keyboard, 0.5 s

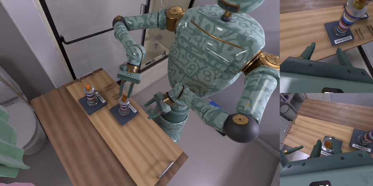R -19 554 395, -20 74 -64, -95 0 31, 33. L 119 658 364, -65 74 -16, -22 2 98, 71. Base. Camera 1597, 9 80 59, 99 -11 0

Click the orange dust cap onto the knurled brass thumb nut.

R> f12
